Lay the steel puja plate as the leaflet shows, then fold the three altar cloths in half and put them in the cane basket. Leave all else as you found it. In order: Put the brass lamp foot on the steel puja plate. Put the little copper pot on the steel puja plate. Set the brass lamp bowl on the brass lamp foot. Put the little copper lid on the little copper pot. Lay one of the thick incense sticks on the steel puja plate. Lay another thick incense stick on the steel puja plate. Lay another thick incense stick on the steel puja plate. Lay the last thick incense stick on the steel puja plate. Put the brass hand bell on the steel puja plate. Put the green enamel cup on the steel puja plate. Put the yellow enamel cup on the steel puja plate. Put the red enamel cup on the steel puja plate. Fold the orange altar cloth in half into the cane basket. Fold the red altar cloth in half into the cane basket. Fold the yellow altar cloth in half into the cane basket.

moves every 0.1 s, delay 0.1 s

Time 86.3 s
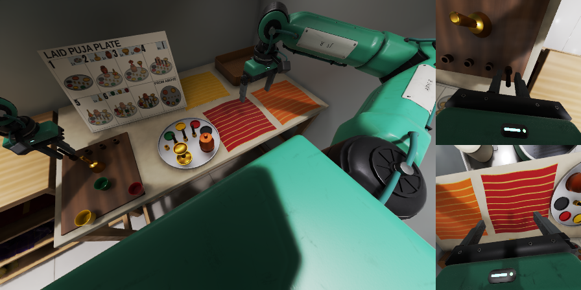C557 R535591365500600500415500447110e623550338 L365615313500600500415500448028e346556222 E468557

hold
hold
L500499499500500500496
hold
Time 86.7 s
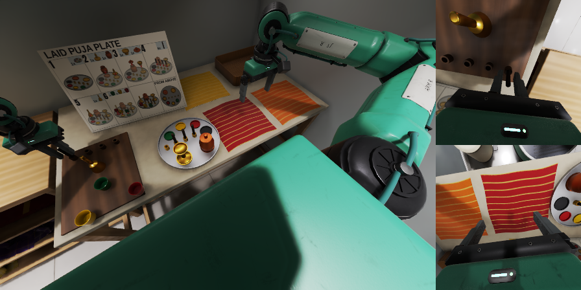C557 R535591365500600500415500447110e623550338 L365615313500600500415500448020e346556222 E468557

L501499499500500500496
hold
L500499499500500500496
hold
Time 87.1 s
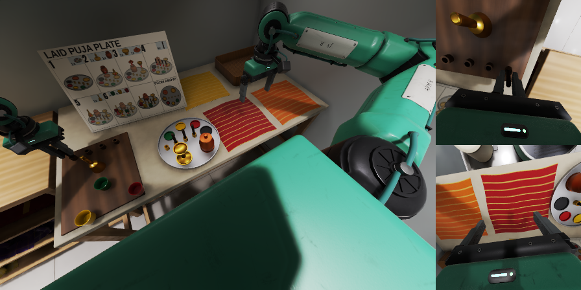C557 R535591365500600500415500447110e623550338 L365615313500600500415500448012e346556222 E468557

L500499499500500500497
hold
L500500499500500500497
hold
